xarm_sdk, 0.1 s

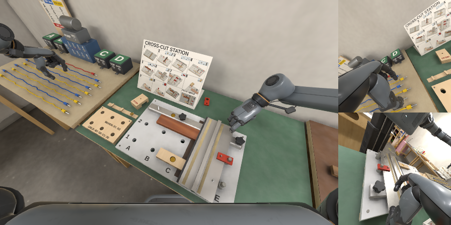R 427 -304 110, -3 3 -100, -41 91 4, 24, tips 17 19 107, 26 74 109, 6 44 74, -13 40 66. L 620 500 265, 0 -1 -100, -96 27 0, 28, tips 17 -16 123, 26 -77 125, 6 -44 75, -13 -40 66. Base. Head 0 53. Camera 125 0 623, 60 0 -80, 0 -100 0
right.set_servo_cartesian([427.3, -303.6, 109.9, 177.9, -0.9, -155.5])
right.set_gripper_position(213)
right.move_thumb(17.3, 18.6, 107.3)
right.move_index(26.5, 74.4, 109.0)
right.move_middle(5.6, 44.0, 73.6)
right.move_ring(-13.1, 40.2, 65.7)
left.set_servo_cartesian([620.3, 500.0, 264.5, -179.9, -0.4, -105.9])
left.set_gripper_position(252)
left.move_thumb(16.9, -15.5, 123.1)
left.move_index(26.3, -77.0, 124.7)
left.move_middle(5.6, -44.1, 75.1)
left.move_ring(-13.1, -40.4, 66.4)
base.move(0.0, 0.0, 0.0)
head.move(0.1, 53.0)

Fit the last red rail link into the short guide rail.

right.set_servo_cartesian([485.7, -316.5, 97.7, 178.5, -0.6, -167.6])
right.set_gripper_position(208)
right.move_thumb(17.4, 18.8, 107.3)
right.move_index(27.1, 74.7, 108.8)
right.move_middle(5.6, 43.4, 74.4)
right.move_ring(-13.3, 40.2, 66.0)
left.set_servo_cartesian([620.2, 500.4, 264.5, -179.8, -0.4, -105.9])
left.move_thumb(16.7, -15.3, 123.0)
left.move_index(26.5, -77.7, 125.1)
left.move_middle(5.6, -44.0, 74.8)
left.move_ring(-13.2, -40.4, 66.3)
head.move(0.2, 53.0)
